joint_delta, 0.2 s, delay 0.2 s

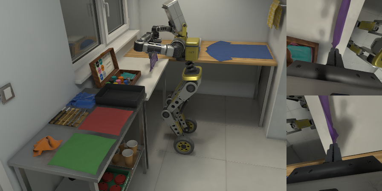R joints 93 65 -78 132 101 -100 -22, 315 -229 166, 0 0 -100, 100 -1 0, 2. L joints 101 18 -88 115 102 -91 7, 317 9 166, 0 0 -100, -100 0 0, 2. Torso joints 357. Base. Camera -233 2149 959, 25 -84 -48, -96 -26 -5

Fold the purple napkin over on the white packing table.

R504479504458499489480502 L502500505464503488466502 B500500500
